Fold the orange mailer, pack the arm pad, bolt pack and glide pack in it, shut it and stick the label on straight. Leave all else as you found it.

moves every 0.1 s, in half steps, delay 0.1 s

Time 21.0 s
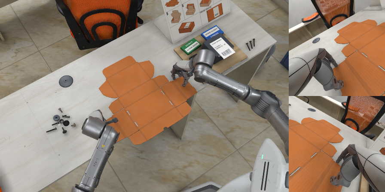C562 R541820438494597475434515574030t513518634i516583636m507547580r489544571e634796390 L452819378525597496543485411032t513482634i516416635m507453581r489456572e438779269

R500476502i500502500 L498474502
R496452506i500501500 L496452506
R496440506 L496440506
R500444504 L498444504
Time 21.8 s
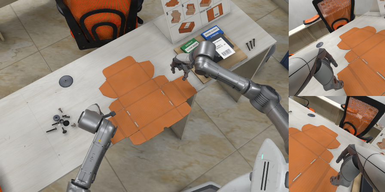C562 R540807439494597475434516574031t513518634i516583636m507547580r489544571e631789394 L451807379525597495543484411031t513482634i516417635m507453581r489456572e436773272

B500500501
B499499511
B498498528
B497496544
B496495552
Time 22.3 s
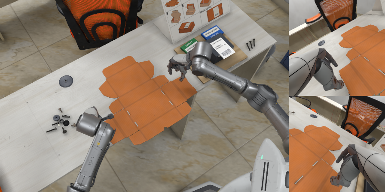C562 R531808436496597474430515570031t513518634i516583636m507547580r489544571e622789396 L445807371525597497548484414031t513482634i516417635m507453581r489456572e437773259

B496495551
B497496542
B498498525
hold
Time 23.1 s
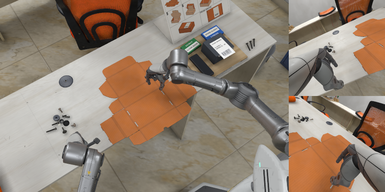C562 R510807425500597474421516559031t513518634i516583636m507547580r489544571e609789398 L435807348526597501560484422031t513482634i516417635m507453581r489456572e441773240

hold
hold
R502488500500502502500t499497500i500504500
R502478498498508504500t499493500i500507500
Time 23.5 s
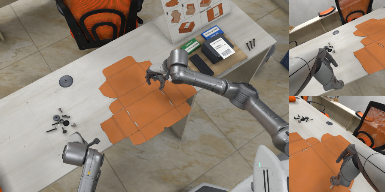C562 R510807425499597474421515559032t513517634i516584636m507547580r489544571e609789398 L434807348526597500560484422031t513482634i516417635m507453581r489456572e441773240

R505478486498518510500t498490500i500510500
R511486471497528518500t498489500i500510500 L502496500
R518500457495538524500t498489500i500511500 L502488502
R521514445493544526500t499492500 L500478506
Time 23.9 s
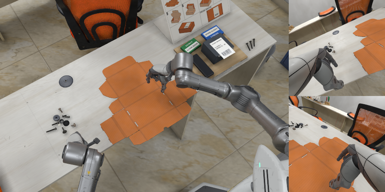C562 R511804419482595474433508574051t511505634i516597636m507547580r489544571e613797394 L434806348526597501560484421031t513482634i516417635m507453581r489456572e441773240

R523520439493548528500 L497470514502500498500
R523520439493548528500 L497468526506502492500
R521520439493548528500 L502480540509502486500
R521522439493548528500 L505494552513502481500
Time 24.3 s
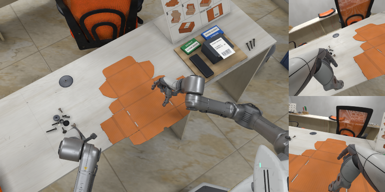C562 R515808407453587481464500593058t510500634i516601636m507547580r489544571e619816379 L434801354531595504558484420031t513482634i516417635m507453581r489456572e440772246

R521522437493548530500 L507504560517504477500
R519520437493546528500e508560412 L507508562519504475500
R511522443495540522500e511538441 L507512562519502475500
R500524452497530518500e510520465 L509512564519502475500
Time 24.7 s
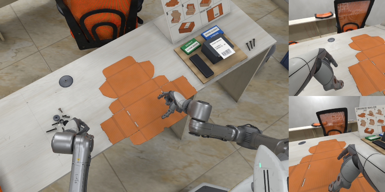C562 R517812395433574498497500600058t510500634i516601636m507547580r489544571e621829361 L436803368549586514553484417031t513482634i516417635m507453581r489456572e442779255

R488526465498516510500e506506490 L509512564519502475500
R481526473498506504500e501494512 L509512564519502475500
R477524479498502502500e497488522 L509512564519502475500
R477522481e492492510 L509512562519502475500
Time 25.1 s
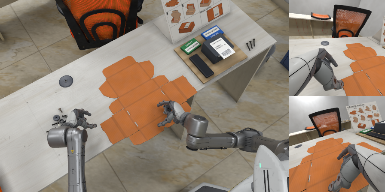C562 R513817389429571503505502600058t510500634i516601636m507547580r489544571e622829361 L438805383565572523547485413031t513482634i516417635m507453581r489456572e446786267

R483516487 L509512562519502475500
R490508490 L507512562519502475500
R498504494506500504500 L505512558519500473500
R502502496512500507500 L503512552519500471500
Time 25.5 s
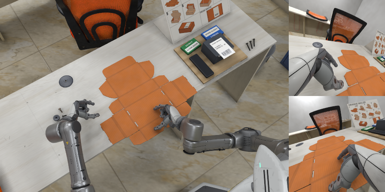C562 R510820387429570504505500600058t510500634i516601636m507547580r489544571e621830360 L439807396579554530543488410031t513482634i516417635m507453581r489456572e451790280

R506504494519500513500e525516477 L498510546519498469500
R506506492527500519500 L494510542518494467500
R506508492531500521500 L492508538516494467500
R508508494531500521500 L494508534515494469500
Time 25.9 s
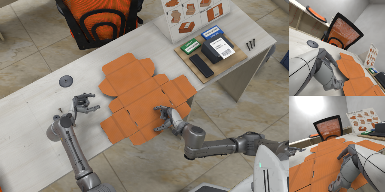C562 R510820386421559515507483598058t510500634i516601636m507547580r489544571e628833355 L438809406588528538542490410031t513482634i516417635m507453581r489456572e457792294

R508508494531500521500 L497506526511496475500
R506508494531498521500 L501502516507498484500
R506508494525498517500 L502498506
R504508496517500511500
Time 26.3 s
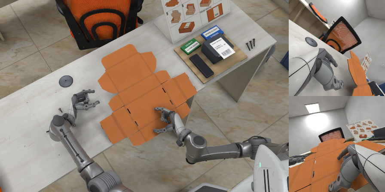C562 R511821385414544526510464593058t510500634i516601636m507547580r489544571e635835351 L437810411590514540542490410031t513482634i516417635m507453581r489456572e460789302

R502502498508500506500
R502500500
L502496500
hold
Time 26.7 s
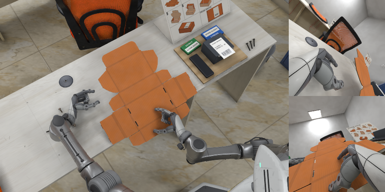C562 R511822385413541527511461592057t510500634i516601636m507547580r489544571e635835351 L437810411590514540542490410031t513482634i516417635m507453581r489456572e460789302

hold
Rt500500499 L516486501502506498500
L532476508502512496500
L553476521502512496500
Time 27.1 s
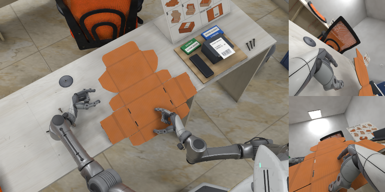C562 R511822385413541527511461592058t510500633i516601636m507547580r489544571e635835351 L440807412592512537538490408031t513482634i516417635m507453581r489456572e460787304

Rt500501500 L570482533502508496500
L578488540500504498500
L576492544
L566496537
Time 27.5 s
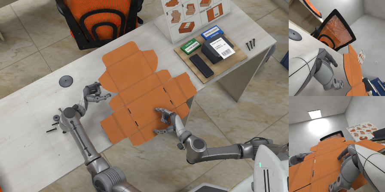C562 R511822385413541527511461592058t510500633i516601636m507547580r489544571e635836351 L456805420594511533534489407031t513482634i516417635m507453581r489456572e465792306

L547494526
R500500502494498498500t500501501e499496512 L529492513502500502500
R500500504484498495500e495494514 L516488503502502504500
R498498506473498489500 L508492500502506506500
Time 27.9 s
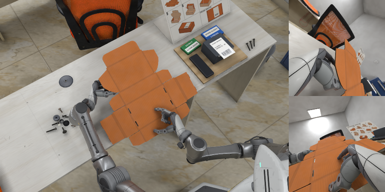C562 R511822385413544524509467594057t510501634i517601636m507547580r489544571e635835352 L462804424594512532533491406031t513482634i516417635m507453581r489456572e467794307

R496498508465498486500 L504496502502508508500
R496500510461498482500t500499500e467490522 L506498502504510510500
R494504510457498478500i497501499e459486530 L510502498505512512500
R492506510455498476500i497501499e451484528 L512504493505512514500
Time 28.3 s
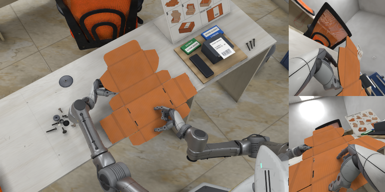C562 R511820386419558510506491599057t510501634i521601636m507547580r489544571e629833356 L464804424595517526527496404030t513481634i516417635m507453581r489456572e468790312

R492510506457496476500i494502499e451482524 L514506489505512514500
R492512504465496480500i493501500e459482524 L517502485505512512500
R494510502473498485500i492500500e471480529 L519496481505512512500
R498510500482500491500i494500500e485486523 L521488477505510512500t500502499
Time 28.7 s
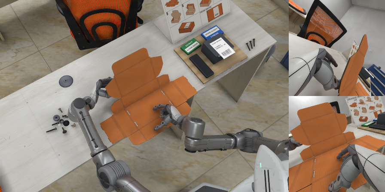C562 R510820387427568495505512599058t510500634i520603636m507547580r489544571e621829361 L467805421595525518518502402029t514480634i516417635m507453581r489456572e467790311

R500514500 L521484475504508510500t499504499
Ri493499499 L521484473504506508500e487516471
L521486473506506508500t499505500
L521490473506506508500t499505501
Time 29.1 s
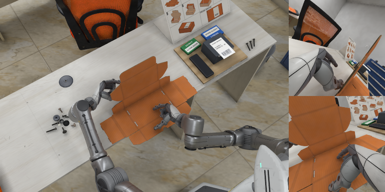C562 R510820387428569494505513599058t510500634i520603635m507547580r489544571e620828363 L471802415594532514512508401030t514480633i516417635m507453581r489456572e465794305

R500516500492500496500i492498500 L521498473506508506500
L521504475506508506500t499505501
Ri491498500 L519508477504506508500
Ri491497499 L517510479504504510500
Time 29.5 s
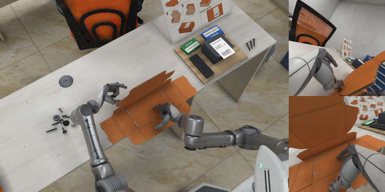C562 R510820387428569494505513599058t510500634i519603636m507547580r489544571e620828363 L475803410593536511507512401031t513482634i516417635m507453581r489456572e465798299

Ri490497499 L517514479503504514500
L517516481501504518500t499504500
Ri489497499 L515518485501502520500
Ri489496499 L512516489501500518500
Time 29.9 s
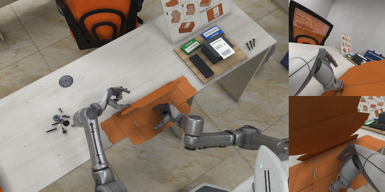C562 R510820387428569494504513599058t510500634i518603636m507547580r489544571e620828363 L478807406587548510503514401031t513482634i516417635m507453581r489456572e464800295

Ri489496498 L510514492499500516500
Ri489495498 L508510496
hold
R504518498 L502500500
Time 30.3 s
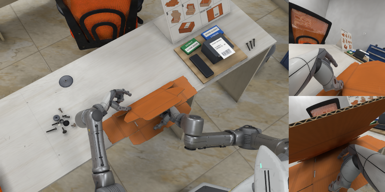C562 R510819387428569494504513599058t510500634i517603635m507547580r489544571e620828363 L479809404584554509502514401032t513482634i516417635m507453581r489456572e463801293

hold
Ri489494500
Ri489493500 L502502500
L502508498t499503501
L504514498
Ri489492500 L504516498
